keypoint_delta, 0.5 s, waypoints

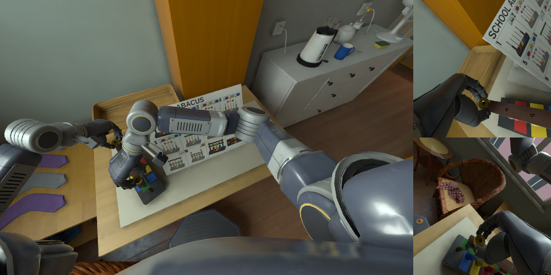R -225 488 150, 0 100 0, -75 0 -66, 19, tips 15 29 124, 24 64 125, 5 63 125, -10 43 56, -22 41 51. L -346 494 295, 0 100 0, -21 0 -98, 19, tips 15 -29 124, 24 -63 125, 6 -63 125, -10 -43 56, -22 -42 51. Base. Head -11 57. Camera 689, 0 84 54, 100 0 0

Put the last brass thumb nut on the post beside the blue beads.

R500505501489500490511500509t501515495i499491497m501494498r500500500l500500500 L501500500502499514496499486t502485496i499507498m500507498r501501500l500500500 B500500500 E499500
